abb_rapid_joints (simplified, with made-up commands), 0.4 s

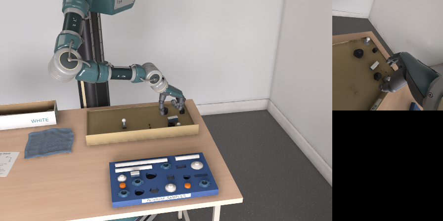R joints 24 47 -69 109 47 -39 -10, 361 -42 833, -1 1 -100, 40 92 1, 70, tips 15 5 124, 24 91 126, 6 88 125, -10 40 66, -21 39 59. Torso joints 840. Base. Camera 1059 -1209 1600, -46 74 -49, 85 52 0
MoveAbsJ [24.3,47.1,-68.7,109.1,47.3,-39.0,-10.4], v10, fine, tool0;
g_MoveTo 69.7;
Set_thumb [15.1,4.7,124.5];
Set_index [23.6,90.6,125.6];
Set_middle [6.1,88.1,125.5];
Set_ring [-9.8,40.2,65.9];
Set_little [-21.0,39.2,59.3];
Set_torso [840.4];
Set_base [0.0,0.0,0.0];

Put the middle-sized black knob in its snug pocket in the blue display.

MoveAbsJ [15.5,44.6,-61.5,110.8,30.7,-41.9,7.0], v100, fine, tool0;
g_MoveTo 39.2;
Set_thumb [15.1,21.4,124.7];
Set_index [23.5,72.1,125.8];
Set_middle [6.1,75.9,125.6];
Set_ring [-9.8,40.7,65.7];
Set_little [-21.6,39.5,59.3];
Set_base [-0.1,0.1,0.0];
